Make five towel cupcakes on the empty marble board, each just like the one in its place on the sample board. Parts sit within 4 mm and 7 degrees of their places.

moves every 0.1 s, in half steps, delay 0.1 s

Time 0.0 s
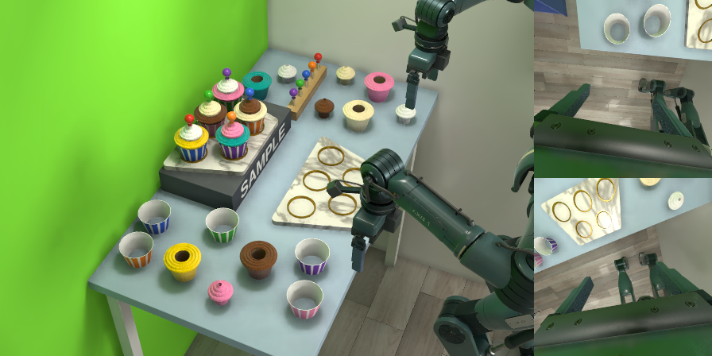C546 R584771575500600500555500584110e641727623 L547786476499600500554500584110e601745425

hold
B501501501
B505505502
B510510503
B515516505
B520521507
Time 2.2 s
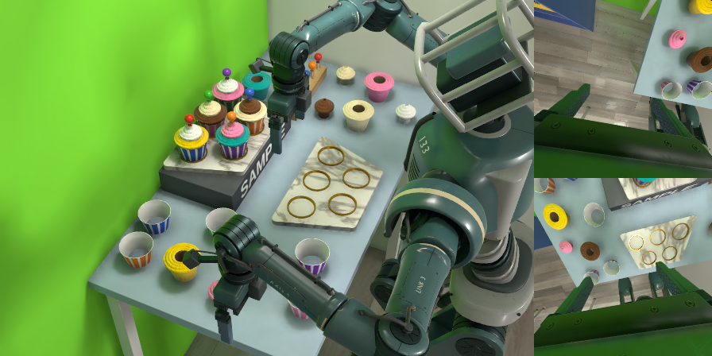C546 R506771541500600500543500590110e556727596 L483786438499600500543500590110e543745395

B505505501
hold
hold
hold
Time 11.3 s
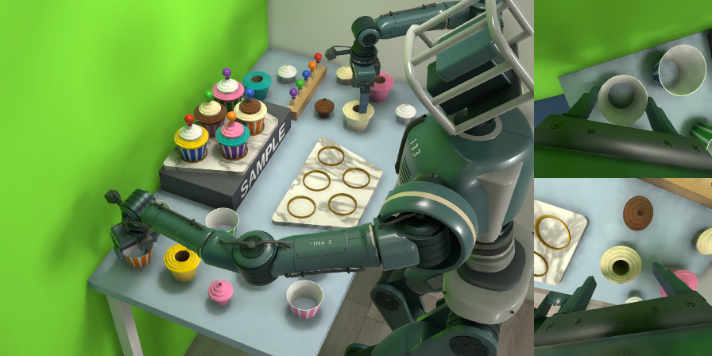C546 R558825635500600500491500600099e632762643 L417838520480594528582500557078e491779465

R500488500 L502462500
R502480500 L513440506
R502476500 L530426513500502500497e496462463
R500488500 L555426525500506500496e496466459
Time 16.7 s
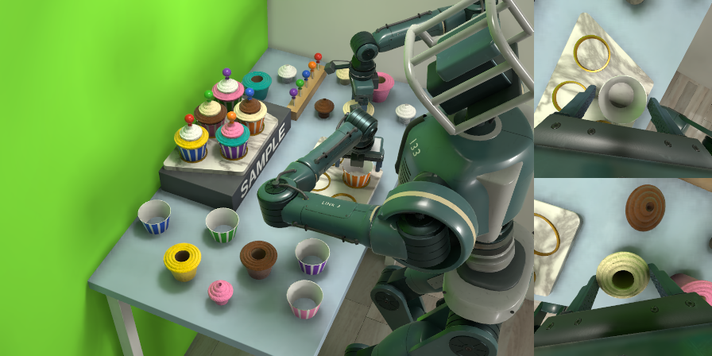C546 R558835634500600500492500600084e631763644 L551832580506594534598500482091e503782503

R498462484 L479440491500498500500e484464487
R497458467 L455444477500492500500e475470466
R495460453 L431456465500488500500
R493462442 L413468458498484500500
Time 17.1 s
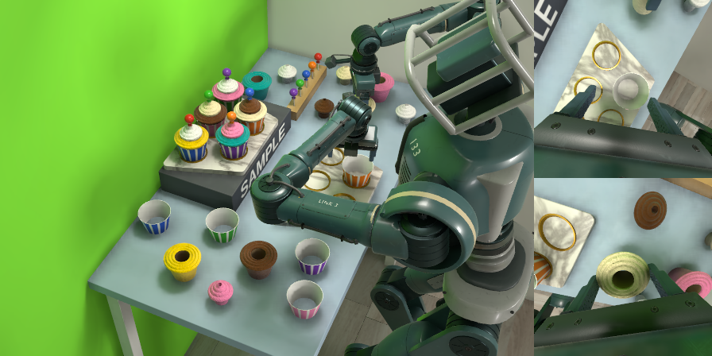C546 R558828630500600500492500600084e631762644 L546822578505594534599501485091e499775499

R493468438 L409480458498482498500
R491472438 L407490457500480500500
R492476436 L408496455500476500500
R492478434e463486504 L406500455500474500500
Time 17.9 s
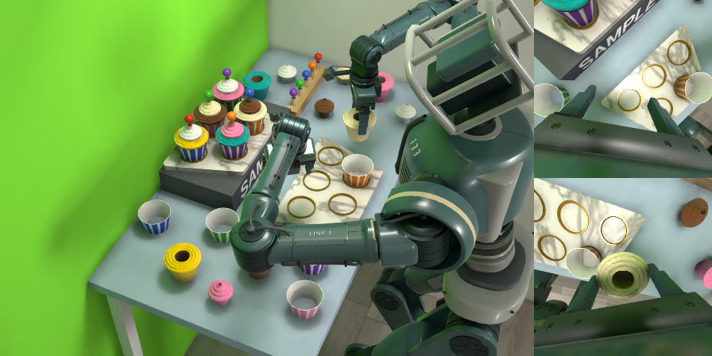C546 R555816600500600500492500600084e616757645 L503817557494594534598499520091e490772468

R492488432 L408512455500476502500
R492490436 L408514455500478500500e503498452
R493494442 L410518456500480500500e504498458
R495500451 L413518458500482502500e505504466
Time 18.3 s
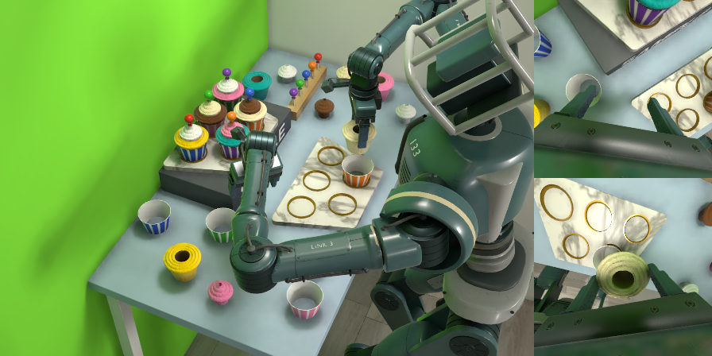C546 R553813586500600500492500600084e602754644 L483819547488594532593499537091e491773456

R496506463 L421522461500486502500e504504472
R497508479498498502500 L442522471500492500500
R499510492 L464520482500494500500
R500510498500500500500 L485514494
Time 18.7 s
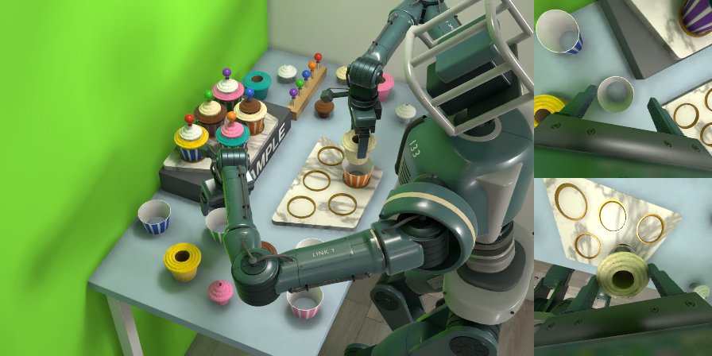C546 R552814579500600500492500600084e594753642 L469824540485594531589500545091e492773450

R500508500 L496512497
hold
L500502500
hold
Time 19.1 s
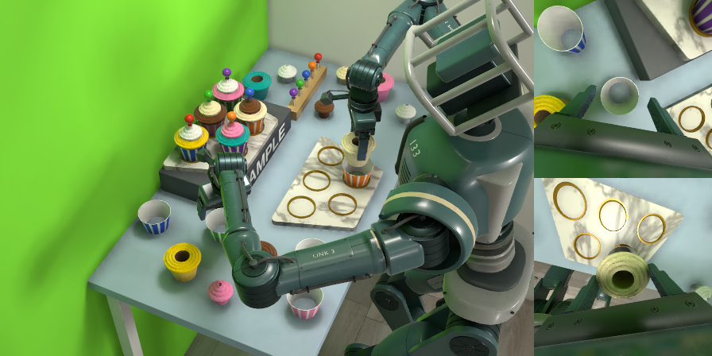C546 R552816579500600500492500600084e593754641 L467826539484594531589500546091e492775449

hold
R502514498 L500508500
R505530497 L498518500
R504544499 L498530502
R502550500 L498538502
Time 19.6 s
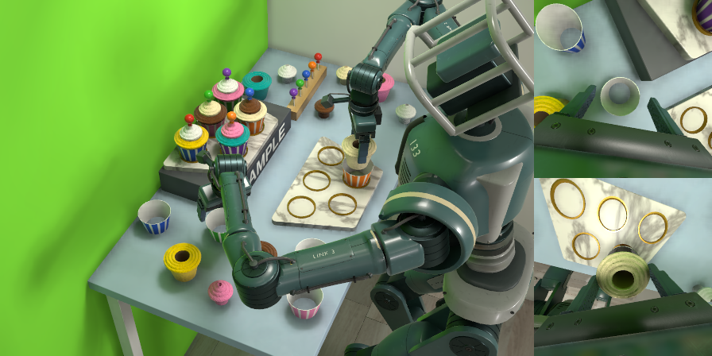C546 R553819579500600500492500600084e593756642 L467828539484594530589500546091e492775449

R500550500 L500540500
R498544500 L500534500
R498532500 L500526500
R500518500e494502497 L500516500
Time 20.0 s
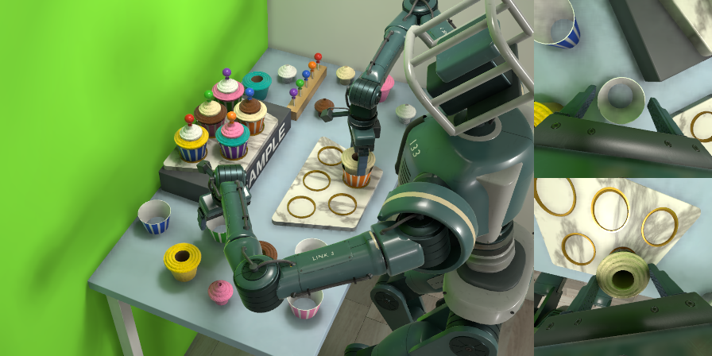C546 R553830579500600500492500600084e592761642 L466836539484594530589500546091e493779450

R500508500 L500508500
hold
hold
hold
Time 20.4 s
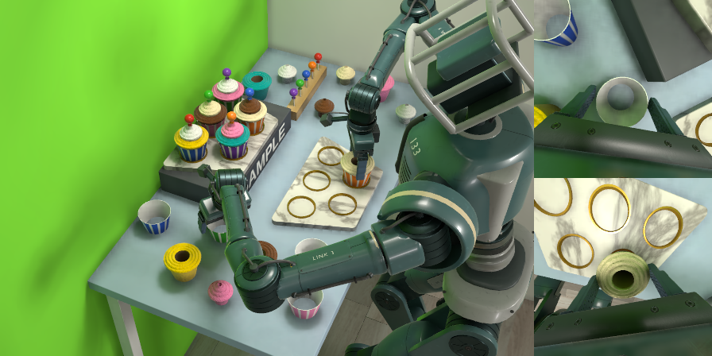C546 R553832579500600500492500600084e591762641 L466839539484594530589500546091e493780450

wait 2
R500500500500500500515 L500500500500500500497
L500500500500500500496
L500500500500500500497
hold
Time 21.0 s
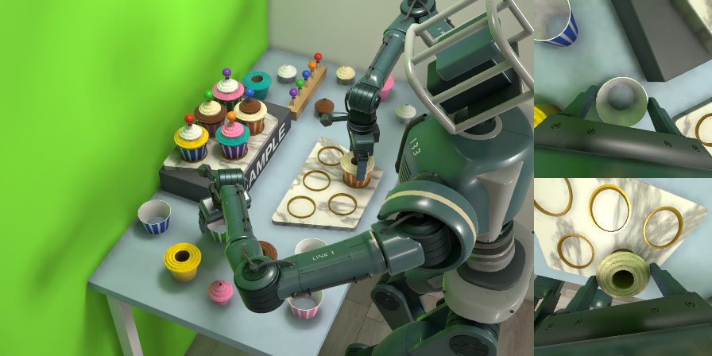C546 R553832579500600500492500600095e591762641 L466838539484594530589500546087e493780450

L500500500500500500497
hold
L500500500500500500497
hold
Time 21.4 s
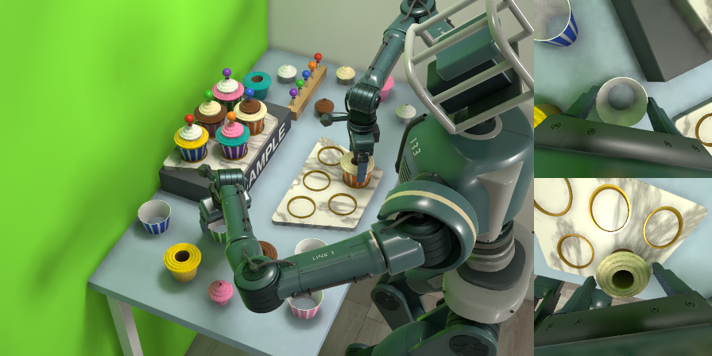C546 R553832579500600500492500600099e591762641 L466838539484594530589500546082e493780450

hold
L500500500500500500497
hold
hold
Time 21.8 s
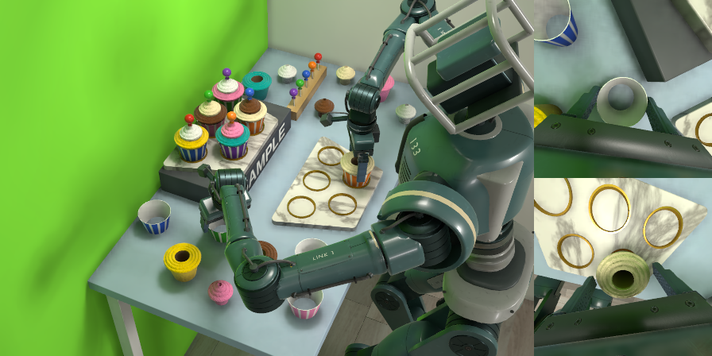C546 R553832579500600500492500600099e591762641 L466838539484594531589500546078e493780450

R500492500 L500490500
R500476500 L500472500500500500497
R501464504 L500446500500500500496
R504458511 L500420500500500500508
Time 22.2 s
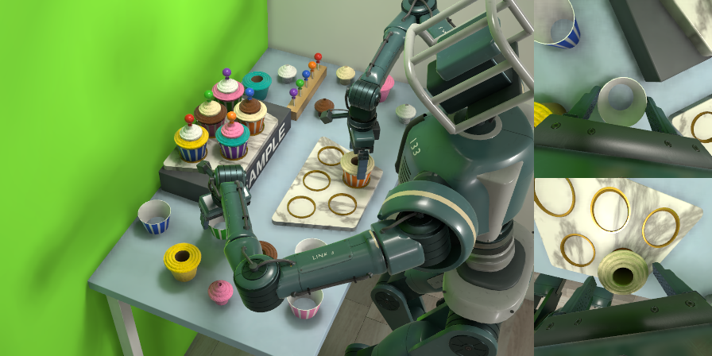C546 R553829579500600500492500600099e592761641 L466834539484594531589500546076e493779450

R510458530 L509406509500502500500
R517464559 L527408524498504500508
R524474581 L548424544498508500500
R526482591 L565444561500512500500e490468549
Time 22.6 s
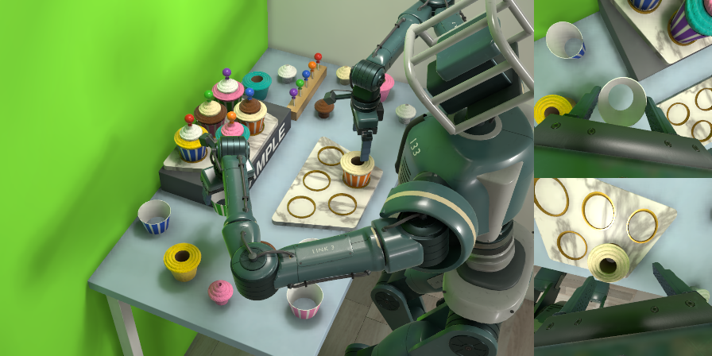C546 R555821586500600500492500600099e602757644 L469817541485594531589500545075e491771452

R525490597 L576464570500514500500
R526494595 L580482571500516500500
R525496597 L584492574502520498500
R525498597 L584502574500522498500
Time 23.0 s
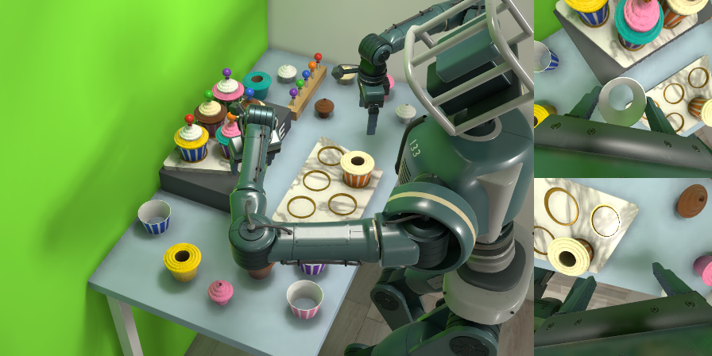C546 R561818609500600499492501600099e625760645 L487808558489594532594500533074e490767465

R526502595 L582508573500520500500
R526504595 L581514575500522500500
R526504595 L584516574502522500500e519502576
R526506595500500498500 L582518571502520500500
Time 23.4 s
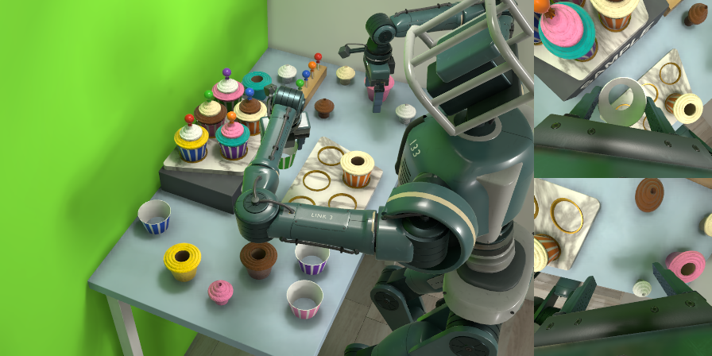C546 R567819630499600499492501600099e640762641 L505810574494594533599500517074e492768482

R526508595 L582522571502520500500
R526510595 L580528571500520500500
R524512591 L578530571500516500500
R521514584 L576532568500514500500
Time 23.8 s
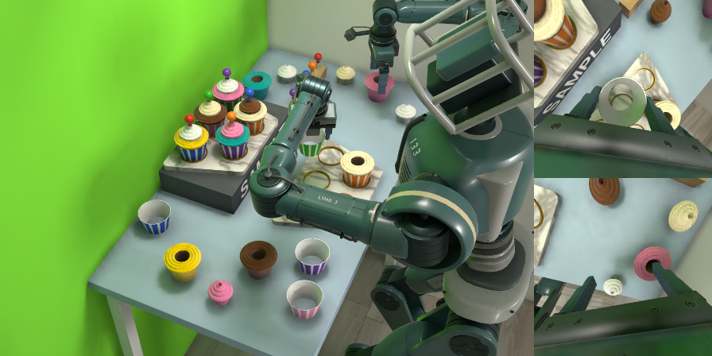C546 R572821652500600499492501600099e646762639 L523815590499594534600500502074e498770499

R518516570 L564532556502510500500
R511518546 L545528537502506500500
R505516523 L525522520502504500500
R501512508 L509518509
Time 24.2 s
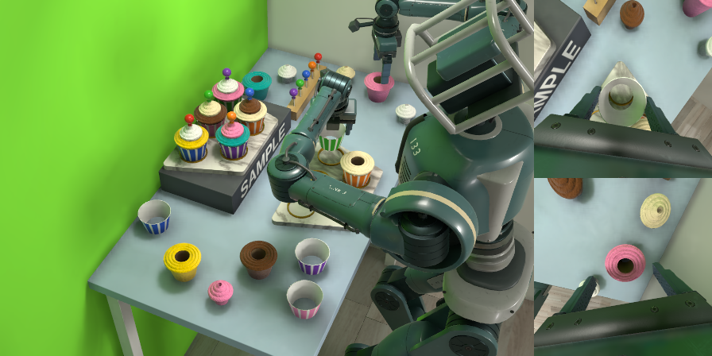C546 R576824665500600499492501600099e646763639 L536822601501594534600500496074e508773513

R500508502 L502512502e501498504
R500504500
hold
hold
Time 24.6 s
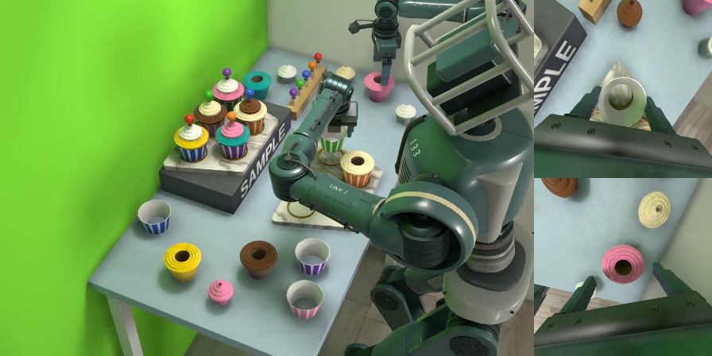C546 R576826665500600500492500600099e646763639 L536824602501594534600500495074e509774514

hold
R500512500 L500514500
R500526502 L500530500
R500538502 L500540500
R500542500 L500542498
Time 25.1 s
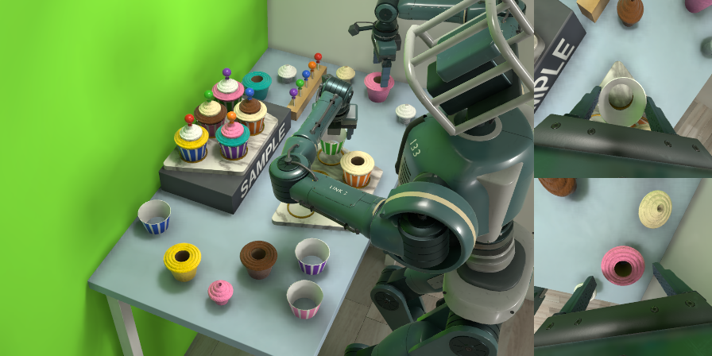C546 R576828665500600500492500600099e645763639 L536826602501594534600500495074e509776513

R500536500 L500532498
R500524500 L498518500
L500508500
L500502500
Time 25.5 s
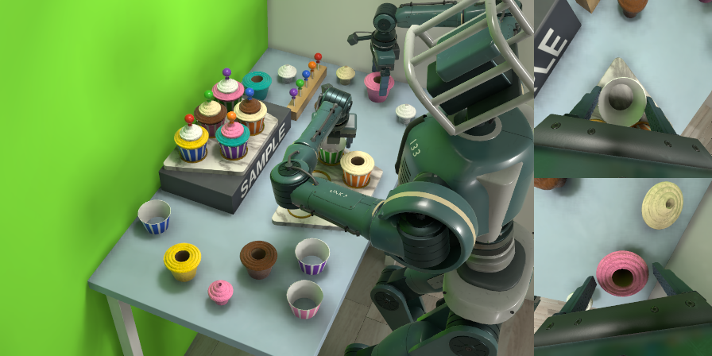C546 R576836666500600500492500600099e644764640 L536834602501594534600500495074e509779513

R498500500 L500500500
hold
R500500500500500500483 L500500500498500498516
hold
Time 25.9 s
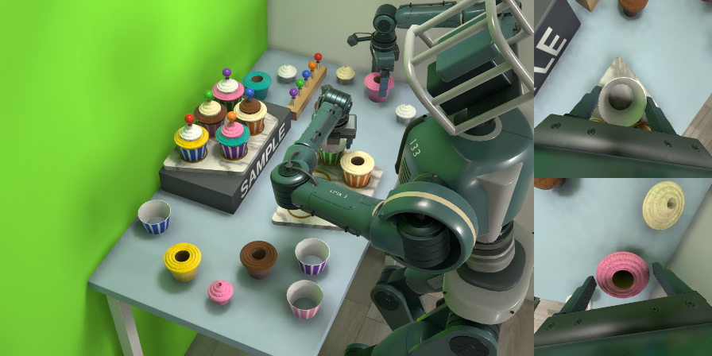C546 R576836665500600500492500600099e644764640 L536835602501594534600500495074e509779513

L500500500500500500500
L500500500
R500498500 L500498500
R500488500 L500482500
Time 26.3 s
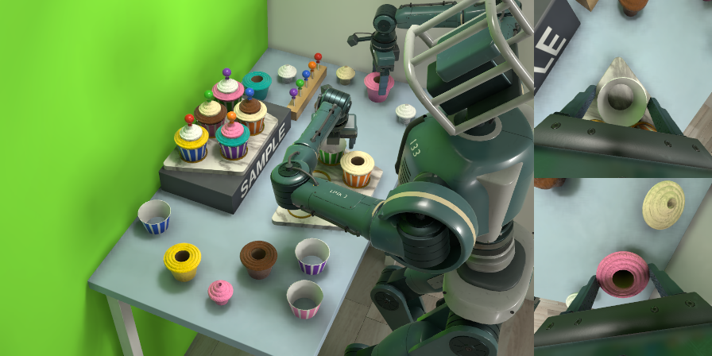C546 R576836665500600500492500600084e644764640 L536835602502594534600500495090e510780513

R497474495500500502497 L500466498
R489460480 L498454488500498500500
R478454460500502500500 L492450470498496500500
R468454442500504498500 L487454441494492499500e467470465
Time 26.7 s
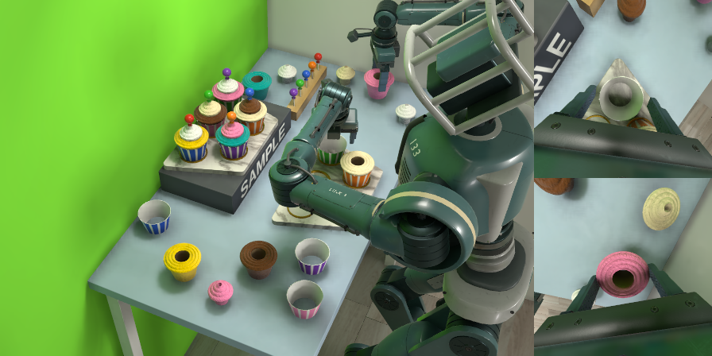C546 R575831664499600500492500600084e645763640 L536828600502594534600500496090e508776512

R460460431 L483462414492486497500e455472440
R457466427500504500500 L481472398490482496500
R457472425 L480480392486478496500
R455474422500504500500 L479484389484474496500
